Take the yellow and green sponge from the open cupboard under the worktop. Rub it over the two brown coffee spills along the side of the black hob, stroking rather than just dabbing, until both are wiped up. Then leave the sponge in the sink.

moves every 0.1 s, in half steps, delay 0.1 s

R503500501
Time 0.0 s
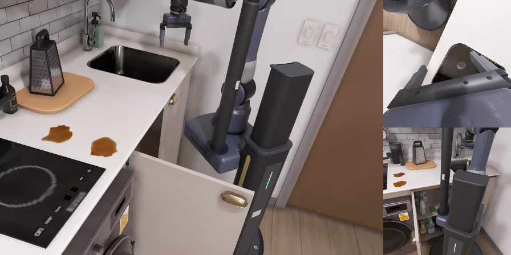C533 R497620590500600500414500448110e567549543

R504504491501498502500
R506510478503492505496
R514520458508484510500
R520532437509478513497
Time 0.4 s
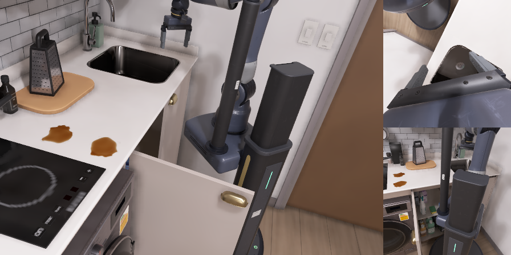C533 R499624583495600503419498441103e572549540

R523540421511472517500
R523542417514470517497
R523542414514470517500
R523540414512470518497
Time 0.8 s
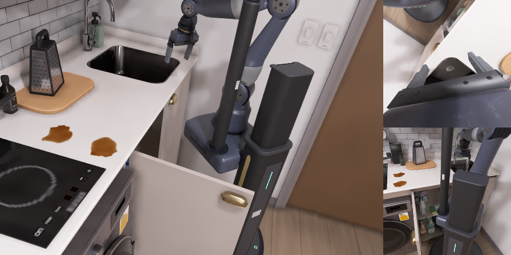C533 R503632566482598510432495426100e591552534

R523540417512470518500
R523542417512468518497
R523542417511470519500
R522540415510470518500
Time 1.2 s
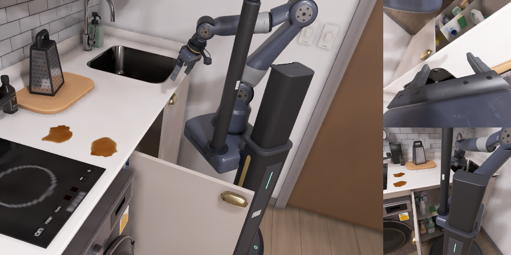C533 R509643546464592514454496411094e608557543

R519536419510472515497
R517536422510472515500
R516532430510474515500
R514524447506482511500
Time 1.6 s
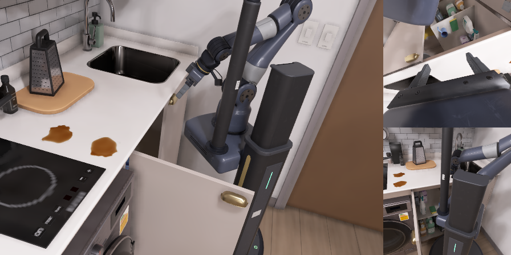C533 R513650530451586514473500404091e603558564

R508514466503490505500
R503506485501496502500
hold
hold
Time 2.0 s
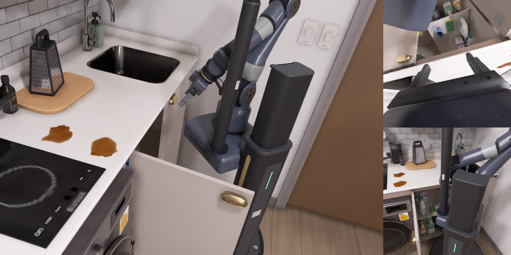C533 R514652527449585513475500403091e597557567

hold
hold
hold
R501504502e501506502
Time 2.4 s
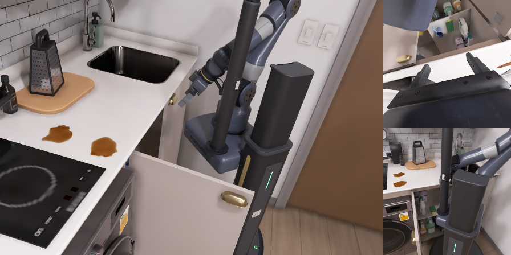C533 R514651527449585513475500403091e597557567

R501512502e501512502
R501518502e501520502
R500522500e501526502
R500528500e501532502
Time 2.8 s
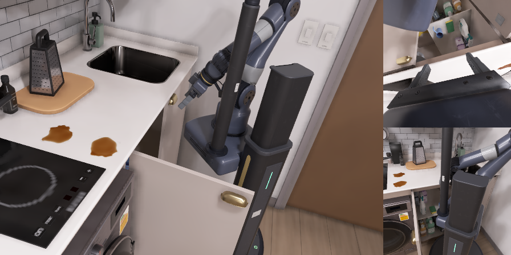C533 R514656527449585513475500403091e597561567

R500536500e500536500
R500542500e500540500
R501546502e497542499
R501552502e493538495
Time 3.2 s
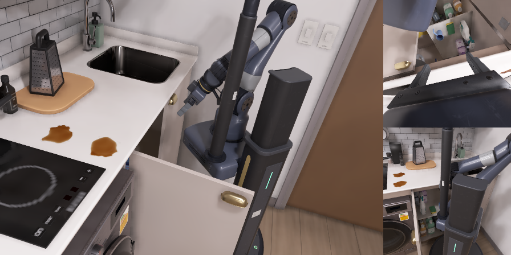C533 R514666527449585513475500403091e597569567

R500548500e494538497
R500544500e497540499
R500540500e501542502
R501542502e500542500
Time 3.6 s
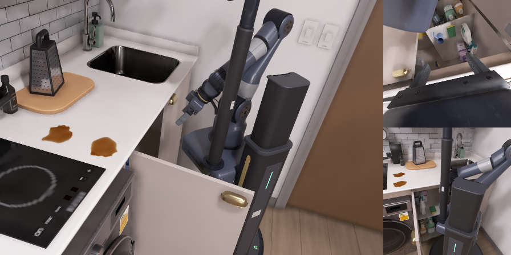C533 R514675527449585513475500403091e596578566

R501540502e501542502
R500540500e501542502
R500540500e501542502
R500542500e500540500
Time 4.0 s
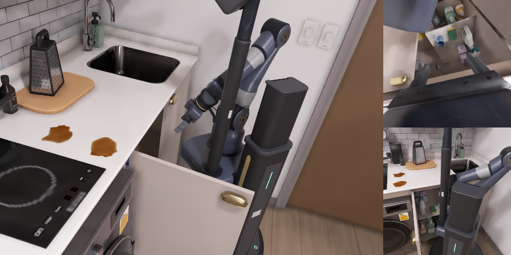C533 R514685527449585513475500403091e596587566

R501540502e501542502
R501542502e500542500
R500542500e500542500
R500542500e500542500
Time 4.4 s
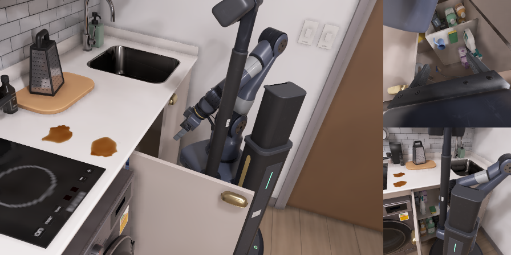C533 R514695527449585513475500403091e596596566

R500542500e501542502
R501540502e501544502
R500542500e500542500
R500542500e501542502
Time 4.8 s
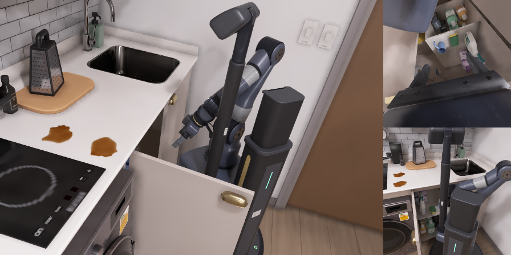C533 R514703527449585513475500403091e596606566

R500542500e500542500
R501540502e501542502
R501540502e501542502
R500542500e500542500
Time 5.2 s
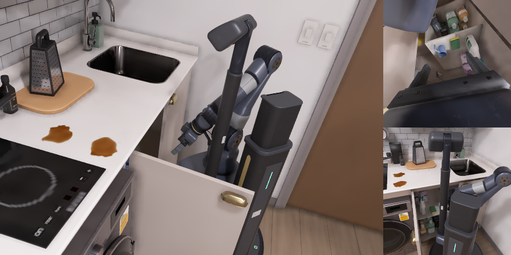C533 R514712527449585513475500403091e596615566

R500544500e498542501
R500540500e501544502
R500540500e501542502
R501542502e501542502
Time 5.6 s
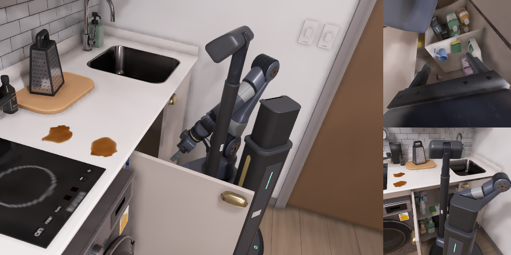C533 R514721527449585513475500403091e596624566

R501542502e501542502
R500542500e500542500
R500542500e500542500
R500542500e500542500
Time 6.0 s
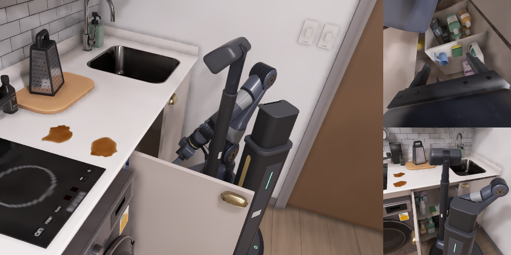C533 R514731527449585513475500403091e596634566

R500540500e501542502
R500542500e500542500
R501542502e501542502
R501542502e500542500
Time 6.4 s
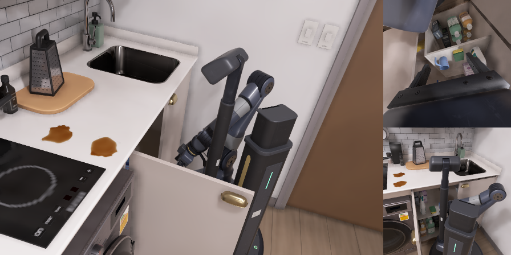C533 R514741527449585513475500403091e596643566

R500540500e500542500
R500538500e502544504
R500534500e507546508
R501526502e508542507
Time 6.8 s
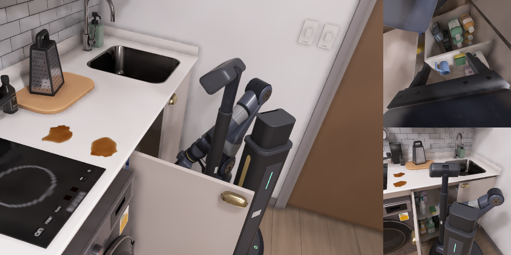C533 R514748527449585513475500403091e597653567

R501520502e505528504
R500514500e500514500
R500508500
hold
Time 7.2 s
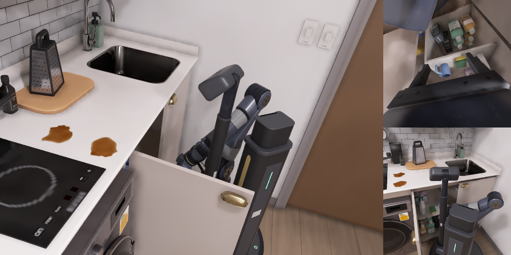C533 R514751527449585513475500403091e597657567

hold
hold
R487506501
R470512500
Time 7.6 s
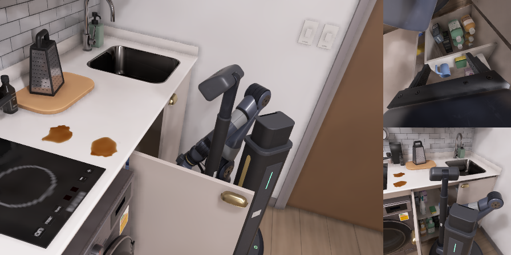C533 R513752527449585513476500403091e597656565

R448520501
R429526500
R417532498
R410534499
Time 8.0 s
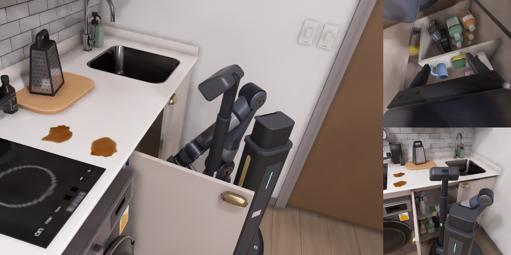C533 R495758526450585513475500403091e582650549

R409534500
R410532499
R410532499
R418530500
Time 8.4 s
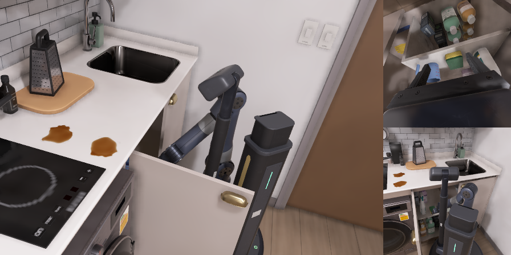C533 R478765526450585513475500403091e557649538

R440522499
R463512500
R482504501
hold
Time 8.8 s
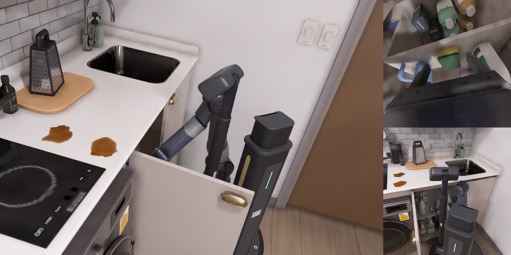C533 R468769526449585513475500403091e547651535

hold
hold
hold
hold
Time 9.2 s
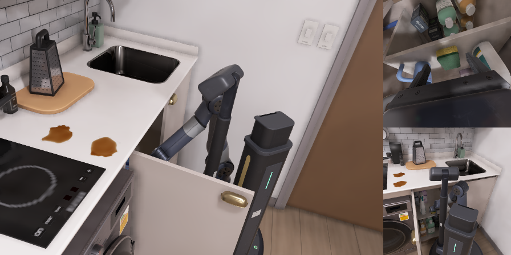C533 R468769526449585513475500403091e547651535

R501498502
hold
hold
hold
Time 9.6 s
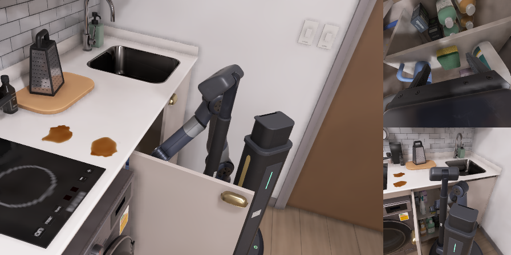C533 R468768526449585513475500403091e547651535

R492506502
R482514505
R473522508
R466526509
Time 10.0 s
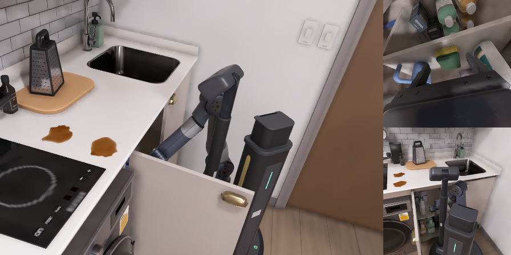C533 R465771527449585513475500403091e542653534

R464528509
R464528509
R470524507
R477516508
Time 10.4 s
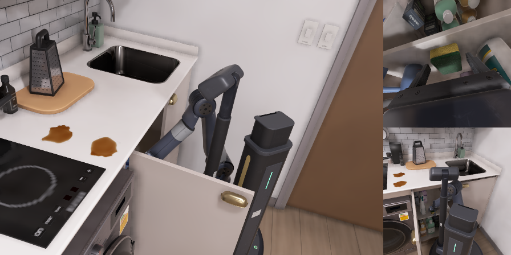C533 R457778529449585513475500403091e532657533

R489508504
R496502502
hold
R501498502500500500461
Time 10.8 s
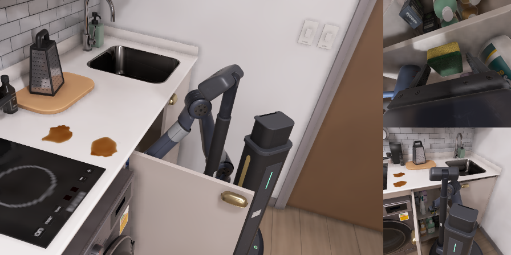C533 R455779530449585513475500403091e530658533

hold
hold
R502498499
hold
